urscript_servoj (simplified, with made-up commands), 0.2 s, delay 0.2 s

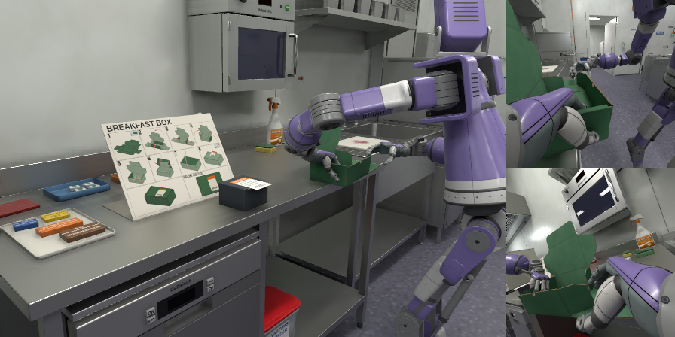R joints -2 32 14 101 115 -58 -29, 370 -215 955, 6 90 -43, 93 10 35, 62, tips 15 8 124, 21 85 125, 4 85 126, -13 86 122. L joints 93 40 -109 78 -31 64 113, 382 91 932, -54 -18 -83, -8 98 -16, 4, tips 15 -33 125, 21 -53 125, 4 -52 125, -13 -51 122. Torso joints 503. Base. Camera -329 1393 1344, 64 -73 -26, -75 -66 1
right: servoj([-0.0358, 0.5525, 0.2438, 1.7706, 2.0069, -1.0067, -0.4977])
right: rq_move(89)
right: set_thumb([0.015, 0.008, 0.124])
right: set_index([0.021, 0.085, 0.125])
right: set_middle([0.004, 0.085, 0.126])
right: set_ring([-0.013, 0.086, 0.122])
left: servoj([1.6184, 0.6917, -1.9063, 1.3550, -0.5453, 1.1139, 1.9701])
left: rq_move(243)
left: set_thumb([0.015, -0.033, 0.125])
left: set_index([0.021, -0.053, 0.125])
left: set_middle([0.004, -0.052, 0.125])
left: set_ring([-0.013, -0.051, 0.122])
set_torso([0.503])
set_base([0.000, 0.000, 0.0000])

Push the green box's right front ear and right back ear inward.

right: servoj([0.1245, 0.5886, 0.0661, 1.7224, 1.9472, -0.9202, -0.1810])
right: set_thumb([0.015, 0.007, 0.124])
right: set_index([0.021, 0.084, 0.125])
right: set_ring([-0.013, 0.086, 0.121])
left: servoj([1.5974, 0.6829, -1.9051, 1.3226, -0.5255, 1.1357, 1.9679])
left: rq_move(255)
left: set_thumb([0.016, -0.054, 0.118])
left: set_index([0.020, -0.046, 0.122])
left: set_middle([0.004, -0.047, 0.122])
left: set_ring([-0.012, -0.048, 0.120])
